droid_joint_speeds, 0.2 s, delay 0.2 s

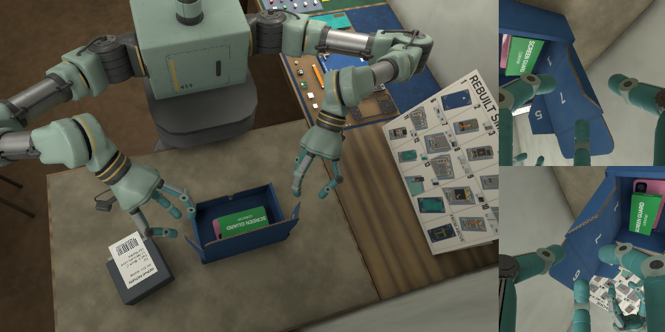R joints 110 53 -78 118 -108 77 86, 512 -135 1107, 54 51 -67, -76 64 -13, 40, tips 0 -28 146, 24 14 146, -24 14 146. L joints 109 56 -83 126 -119 79 110, 501 159 1054, 58 -40 -71, 56 83 0, 60, tips 0 38 146, 32 -19 147, -33 -18 146. Torso joints 253. Base. Camera 710 -94 1769, -38 18 -91, 29 96 7

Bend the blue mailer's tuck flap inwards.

[-0.11, -0.25, 0.11, -0.70, 0.64, 0.15, -1.96, 0.72, 0.000, 0.000, 0.000, 0.000, 0.000, 0.000, 0.000, 0.000, 0.000, 0.00, 0.04, 0.01, -0.02, 0.04, 0.00, -0.07, 0.58, 0.000, 0.000, 0.000, 0.000, 0.000, 0.000, 0.000, 0.000, 0.000, 0.000, 0.000, 0.000, 0.00]
